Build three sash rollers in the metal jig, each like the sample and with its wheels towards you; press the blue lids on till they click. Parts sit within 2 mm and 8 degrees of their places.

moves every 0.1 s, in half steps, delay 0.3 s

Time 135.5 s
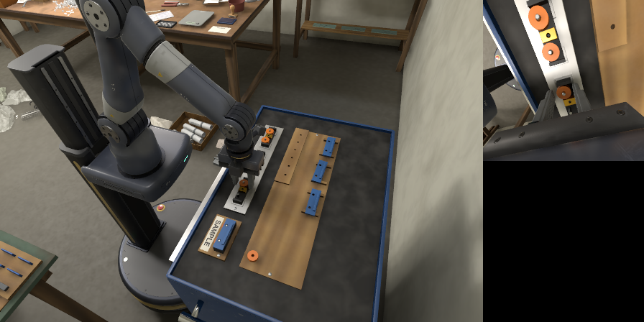C548 R488672373501600499592499462036e430557401

R499480481
R503494455
R505500425
R507500403
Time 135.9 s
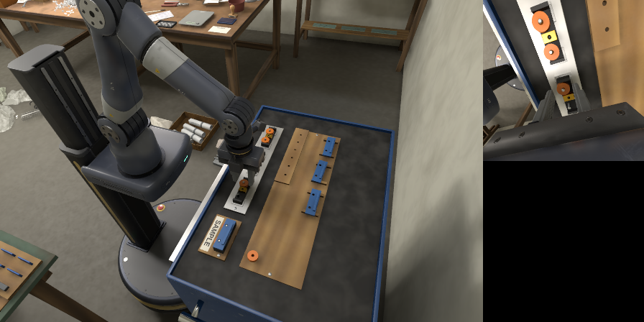C548 R488667372501600499592499462036e428556401

R508500393
R508500393
R508500393
R507502396
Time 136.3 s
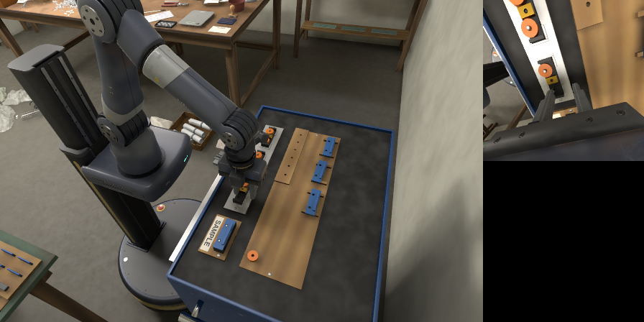C548 R489666355501600500592499462036e432560392

R507508399
R506512412
R505514439
R502510467
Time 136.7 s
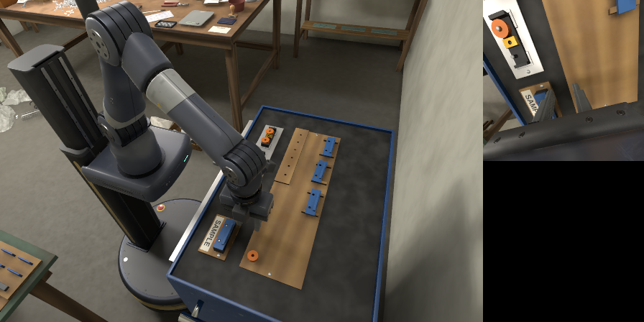C548 R491667331501600500592499462036e438567379

R499504488
hold
hold
hold
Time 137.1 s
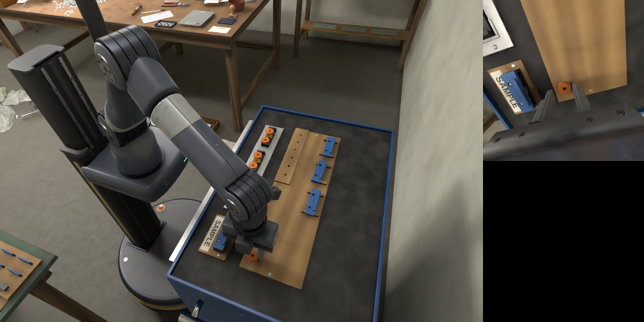C548 R492670320501600500592499462036e440571374

hold
hold
R499498503
hold
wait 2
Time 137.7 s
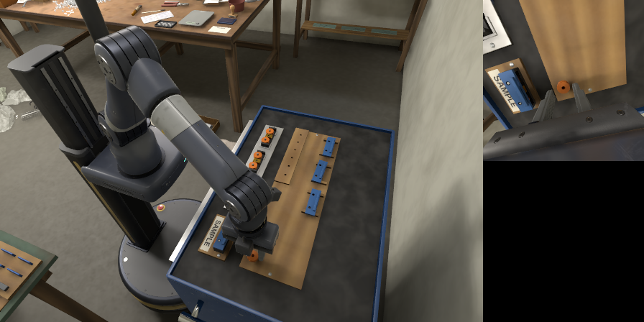C548 R492670320501600499592499462036e440571374

R497510499
R496522501
R497522502
R498516501
